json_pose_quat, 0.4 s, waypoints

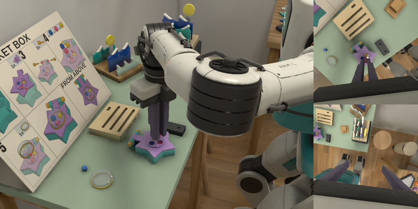R 292 -207 325, 0 0 -100, 0 -100 0, 128. L 398 243 66, 1 0 -100, -53 -85 -1, 13. Base. Camera 196 850 630, 26 -76 -60, -95 -32 -1
{"right": {"position": [0.292, -0.207, 0.325], "rotation": [0.001, -1.000, 0.001, 0.001], "gripper": 0.128}, "left": {"position": [0.398, 0.243, 0.066], "rotation": [0.001, -0.961, 0.276, -0.004], "gripper": 0.013}, "base": [0.000, 0.000, 0.000]}

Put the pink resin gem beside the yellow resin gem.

{"left": {"position": [0.394, 0.241, 0.060], "rotation": [-0.001, -0.960, 0.280, -0.001], "gripper": 0.010}}
